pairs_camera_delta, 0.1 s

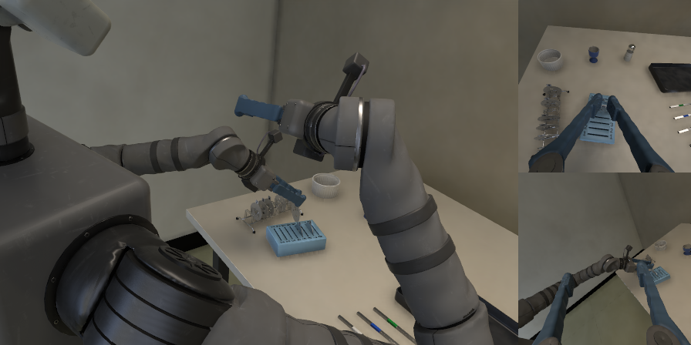R 35 -87 753, -33 -18 93, 89 26 37, 124. L 95 62 1163, 70 47 54, 33 46 -83, 10. Camera 732, 7 -88 -46

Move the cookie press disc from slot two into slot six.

L: position x=+26 y=-1 z=+9 rotation rx=+0.2 ry=+0.0 rz=-0.1 grip=-10
